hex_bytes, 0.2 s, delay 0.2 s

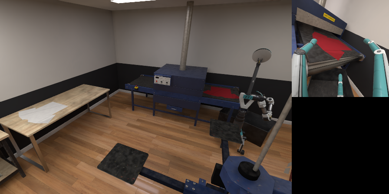R 2226 1213 2563, -39 9 92, 92 9 38, 175, tips 0 -96 200, 83 48 200, -83 48 200. Base. Camera 2251, 0 44 90, 100 0 0

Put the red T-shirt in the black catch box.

81C7B8A687FC69379A000800800800800800800800800800800800800
